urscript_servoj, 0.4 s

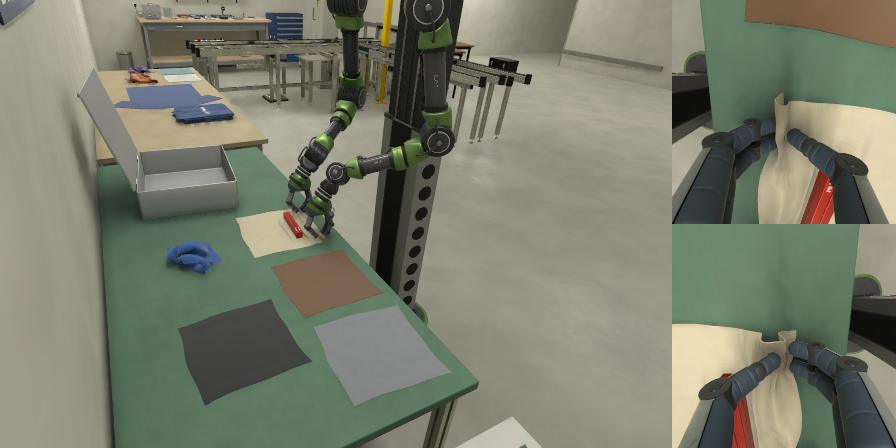R joints -36 -21 90 -35 -42 -123, 319 -98 16, -1 0 -100, -100 1 1, 8, tips 0 -12 143, 12 13 145, -12 13 145. L joints -34 -20 90 -33 -40 -126, 331 101 16, -1 0 -100, 100 0 -1, 8, tips 0 12 144, 12 -13 146, -12 -13 146. Torso joints 816. Base. Camera 907 1238 817, -42 -75 -51, -88 47 4
servoj([-0.6295, -0.3625, 1.5766, -0.6129, -0.7248, -2.1400]) # right
rq_move(238) # right
set_thumb([0.000, -0.012, 0.143]) # right
set_index([0.012, 0.013, 0.145]) # right
set_middle([-0.012, 0.013, 0.145]) # right
servoj([-0.5854, -0.3421, 1.5626, -0.5808, -0.7036, -2.2067]) # left
rq_move(239) # left
set_thumb([0.000, 0.012, 0.144]) # left
set_index([0.012, -0.013, 0.146]) # left
set_middle([-0.012, -0.013, 0.146]) # left
set_torso([0.816])
set_base([0.000, 0.000, 0.0000])

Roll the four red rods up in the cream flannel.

servoj([-0.6244, -0.3597, 1.5738, -0.6116, -0.7210, -2.1449]) # right
rq_move(255) # right
set_thumb([0.000, -0.009, 0.143]) # right
set_index([0.012, 0.010, 0.145]) # right
set_middle([-0.012, 0.009, 0.145]) # right
servoj([-0.5837, -0.3409, 1.5611, -0.5803, -0.7031, -2.2084]) # left
rq_move(213) # left
set_thumb([0.000, 0.020, 0.146]) # left
set_index([0.012, -0.016, 0.146]) # left
set_middle([-0.012, -0.017, 0.146]) # left
